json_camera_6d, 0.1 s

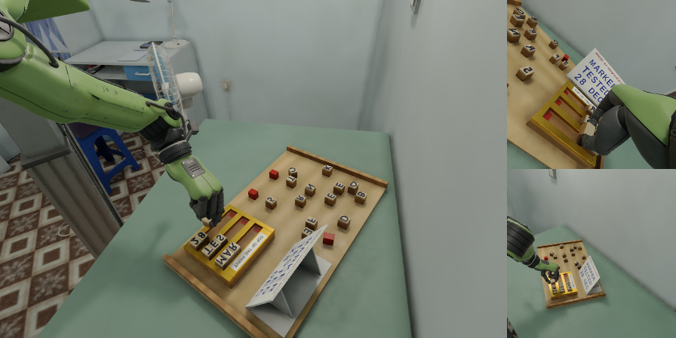R -96 104 603, 0 89 46, 77 29 -57, 8, tips 15 31 124, 16 63 125, 6 45 63, -10 42 56. Base. Camera 1361, -8 -76 -64
{"arm": {"position": [-0.096, 0.104, 0.603], "rotation": [0.636, -0.355, 0.685, 0.772, 0.291, -0.565], "gripper": 0.008, "thumb": [0.015, 0.031, 0.124], "index": [0.016, 0.063, 0.125], "middle": [0.006, 0.045, 0.063], "ring": [-0.010, 0.042, 0.056]}, "base": [0.000, 0.000, 0.000]}

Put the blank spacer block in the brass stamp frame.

{"arm": {"position": [-0.096, 0.107, 0.602], "rotation": [0.651, -0.347, 0.675, 0.759, 0.295, -0.580], "gripper": 0.000, "thumb": [0.016, 0.047, 0.119], "index": [0.018, 0.048, 0.120], "middle": [0.006, 0.045, 0.062], "ring": [-0.011, 0.044, 0.055]}, "base": [0.000, 0.000, 0.000]}
